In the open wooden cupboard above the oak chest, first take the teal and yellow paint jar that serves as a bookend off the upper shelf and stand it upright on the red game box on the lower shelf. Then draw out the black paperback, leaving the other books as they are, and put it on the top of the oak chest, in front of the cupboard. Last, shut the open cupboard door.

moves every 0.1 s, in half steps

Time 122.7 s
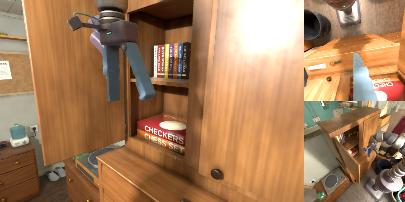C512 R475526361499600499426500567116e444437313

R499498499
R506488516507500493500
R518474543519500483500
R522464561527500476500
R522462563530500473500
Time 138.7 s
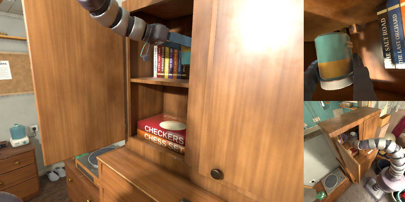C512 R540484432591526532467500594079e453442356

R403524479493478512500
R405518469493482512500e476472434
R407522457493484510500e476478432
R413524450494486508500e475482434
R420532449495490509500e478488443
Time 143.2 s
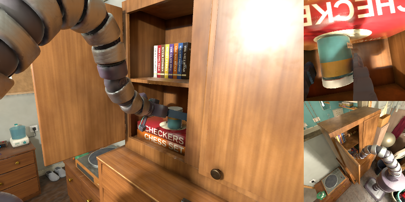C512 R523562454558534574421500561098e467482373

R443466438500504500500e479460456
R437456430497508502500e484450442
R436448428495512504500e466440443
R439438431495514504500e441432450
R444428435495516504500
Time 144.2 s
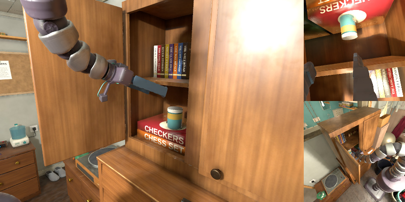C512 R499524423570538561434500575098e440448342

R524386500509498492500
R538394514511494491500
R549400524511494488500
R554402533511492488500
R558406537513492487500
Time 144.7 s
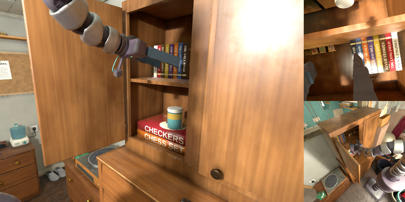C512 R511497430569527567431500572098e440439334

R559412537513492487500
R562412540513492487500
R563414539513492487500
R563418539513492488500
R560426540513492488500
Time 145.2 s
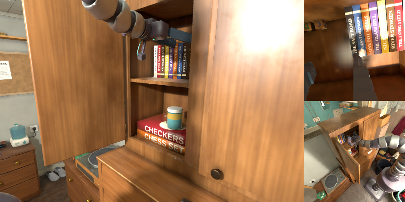C512 R528475442567513573426500567098e453437335

R555430536512492489500
R547440528512492492500
R528462513
hold
hold
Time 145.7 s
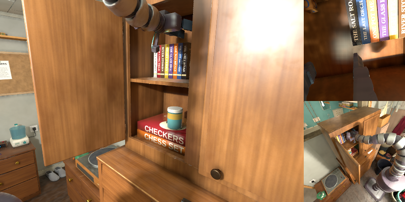C512 R537465447564506577423500564098e464438336

R496500498502500499500
hold
R503498503
R519496523500500500500
R537498545498500501500
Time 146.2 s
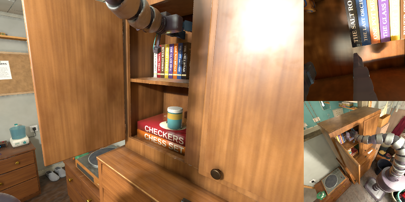C512 R540466451564506577423500564098e466439339

R545498554498500501500
R545498551498500501500
R544492547497500503500
R543494542495500504500
R530492532497500503500
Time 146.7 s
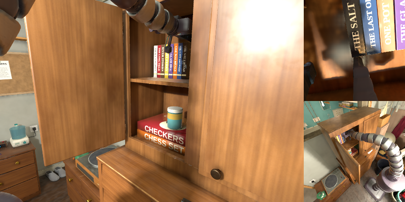C512 R552467465564512576424500565098e469444356

R519492526e513518531
R513488521500498500500e527512516
R513486521e530512514
R515492518498498501500
R513502513
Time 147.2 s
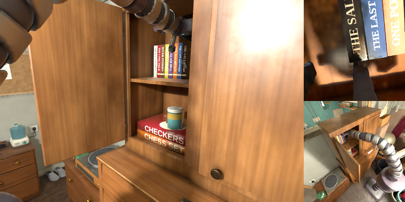C512 R557467471563514576423499564098e474447361

R508502506
R503504503
R501504502
R500502500
hold
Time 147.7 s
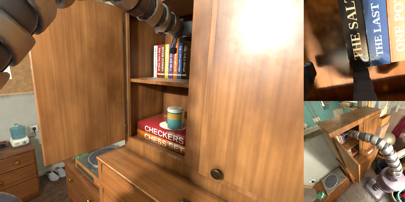C512 R558468473563514576423500564098e476449363

R500502497
hold
hold
R490502485500500500461
R481504474
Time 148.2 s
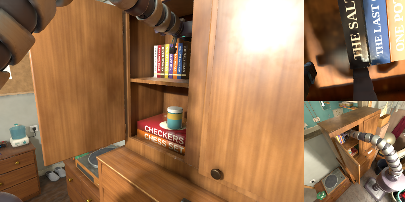C512 R557468471564513576423500564093e475449362

R473504468
R472504466502500499500
R470504467
R472504469e485488473
R473504468500502500500e484488474
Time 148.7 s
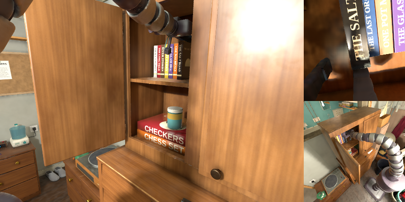C512 R550468463564511576423500564059e473445353

R475504466
R474496469503500497500
R474486472506500495500
R449482480505504496500
R417490487503508497500e424478508
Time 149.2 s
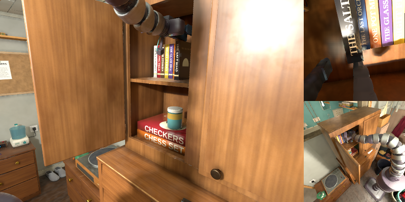C512 R539466457565505576424500565059e470443345

R428528492497508500500
R475570495491508505500
R506594500490506509500
R510594499491504511500
R507574496493502507500
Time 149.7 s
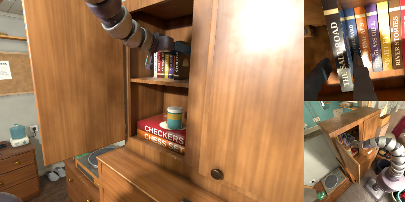C512 R534487458568514572427500569059e463447351

R507554493494502505500
R507534493496502504500
hold
hold
hold
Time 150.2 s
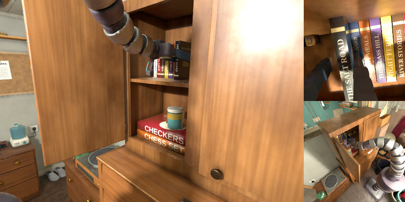C512 R535493457569517571428500569059e465450352

hold
hold
R499498499
hold
hold
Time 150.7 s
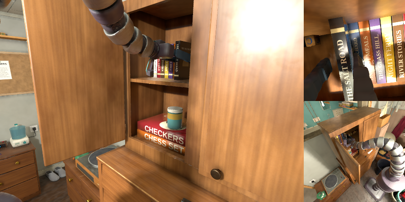C512 R535494457569517571428500570059e465450353

R499496496
hold
R499496496500500500460
R499496496500500500460
R499496496500500500460
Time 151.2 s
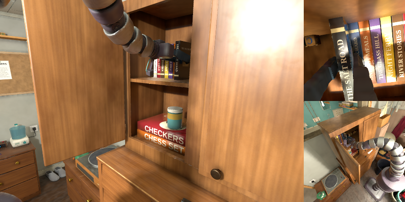C512 R535493457569517571428500570029e465449352

R500498497500500500461
hold
hold
R497498497
R490492487
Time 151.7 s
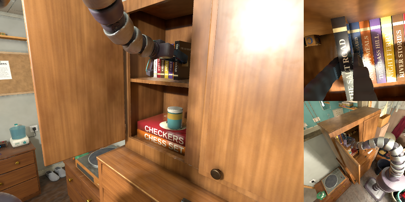C512 R535493457569517571428500570025e465449353

R478488474
R467482460
R460482453
R457482450
R459486451
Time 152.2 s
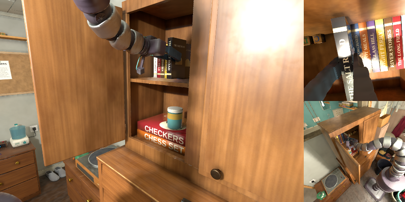C512 R525491446568517571428500569025e460445343

R474484467
R489494486
hold
hold
hold
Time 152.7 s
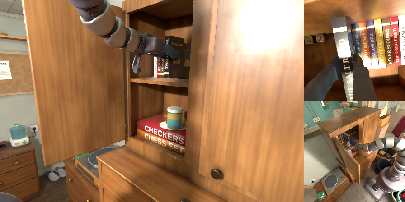C512 R523490443568517571428500570025e458443339

hold
hold
R497492497
hold
hold
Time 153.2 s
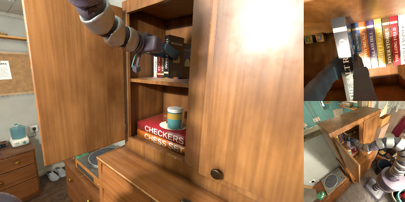C512 R522490443568517571428500569025e457443339

R499496496
hold
R487492484501500501500
R461480454503504509500
R440470427504506516500
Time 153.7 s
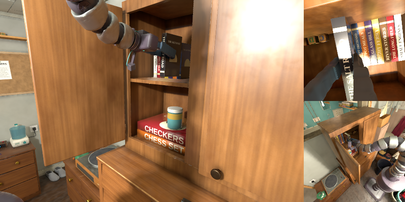C512 R517488437569519570429496571025e455441335

R435466419505510525500
R439472423506512530500e457460428
R446484433507514532500e479470435
R453498439508514533500e498482442
R458510447507514534500
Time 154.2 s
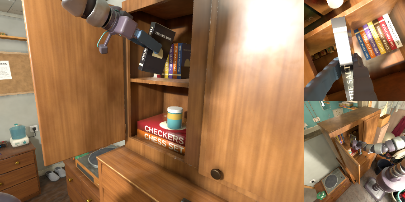C512 R502484418568535564442472577025e446432316

R463524454506512533500
R470542460507512533500
R476556465507514534500
R479570472506514535500e534520496
R483582479505514535500e538526504
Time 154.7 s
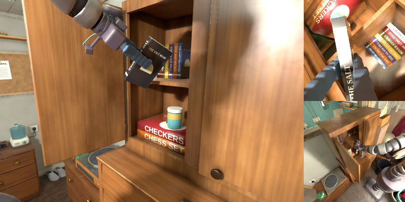C512 R494500409561552559464451580025e453434309

R491592483506514535500e535530510
R493598486506512534500e535532514
R494604489505512534500e539536516
R496604493504512534500e542538520
R501604496504512533500e544542524
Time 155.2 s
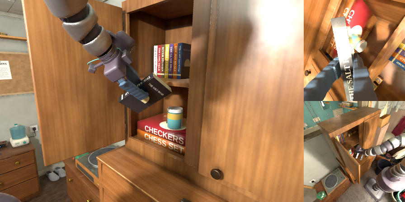C512 R493529407550566556491440579025e463443314

R503602497505514534500e549546525
R500602497505514534500e553552524
R501598499505514531500e556556524
R504594499505516531500e556560522
R503592500502518531500e556566521
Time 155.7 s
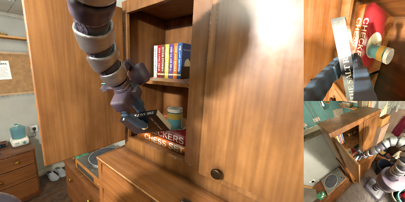C512 R495557408536577553523438575025e477459321

R504590501502518531500
R506592503501518530500
R506594503500520531500
R507592504499520527500
R509584505500516521500
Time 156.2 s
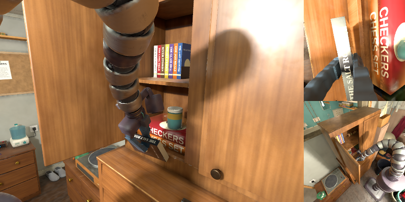C512 R497584410522585548552448567025e491479326

R508572507500512516500
R503554505
R503536503499502502500
R502526501
R503518500
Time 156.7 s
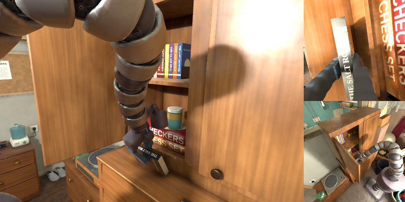C512 R499597412519586547558452565025e496491331

R501506498
hold
R500500497499500502500
hold
hold
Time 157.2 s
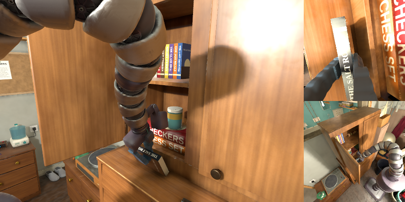C512 R499597412519586547558452565025e496492331

R500502497499500502540
R500502497499500502540
R498500499500500500540
R496496499501500498525
hold
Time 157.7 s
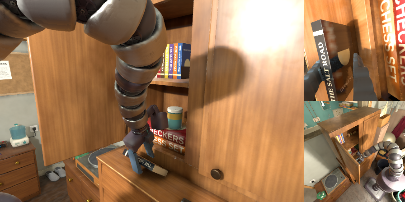C512 R499598412519586547558452565070e496492331

hold
R497500498499498502500
R493510497499494502500
R488516493500492500500
R485518493500490500500
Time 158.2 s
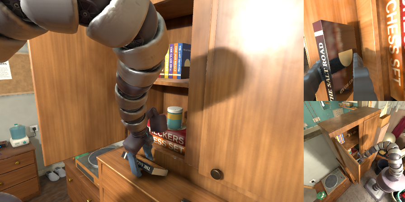C512 R497601411516587547555452568070e497494331

R484514491499490502500
R482508487499492501500
R481500482499494501500
R478498479499496501500
R477500480497494503500e504492499
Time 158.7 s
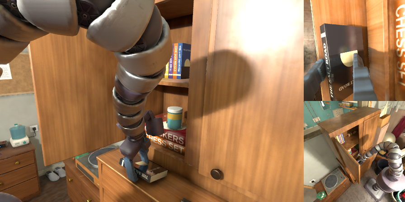C512 R492603407513587548551453572070e498496327

R479500482497494503500e503490500
R480498483499496501500e501490499
R479498481499496501500e502498493
R482482481499496501500
R486442485
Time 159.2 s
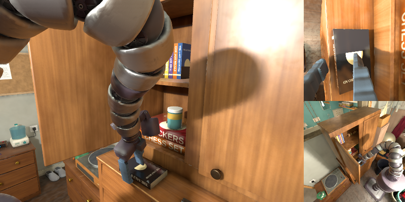C512 R488600403510587547549454574069e498495324

R491414490500500497500
R488424492500500494500
R485440495500496494500
R485446495502494493500
R486452496502496493500
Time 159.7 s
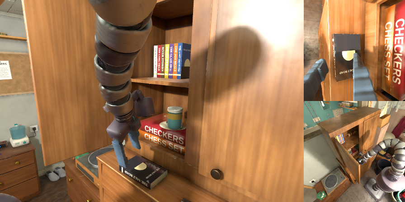C512 R484582401514586549544451575069e491477321

R489474497e487476501
R494492500
hold
hold
hold
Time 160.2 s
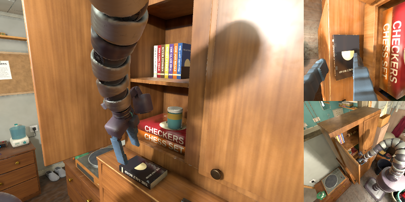C512 R484580401514586548544451575069e489474321

hold
R497498500
R499498501
hold
R499498499
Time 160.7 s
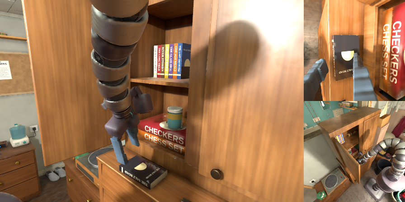C512 R484580402514586548544451575069e489474321

hold
R497496497500498500460
R486466502498488494460e480466502
R471428507495476486460e454430506
R458408506495470481460e442418499
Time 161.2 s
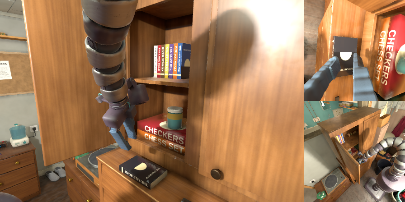C512 R480571402514587548531450581026e484467321

R455408503494470482463e452436489
R453410498494470480500e460454476
R447416489495468480500e467466468
R441418481495468478500e465468467
R437422476496470477500e465470470
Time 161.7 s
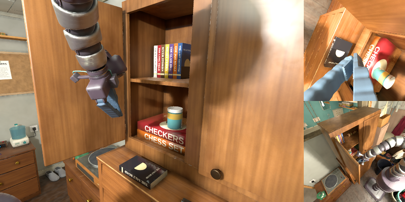C512 R466548400517586548496452588000e473454314

R434426468495472476500
R431430464494472477500
R426436458495474474500
R422440454496474474500e464480484
R429450454496478476500e473488495
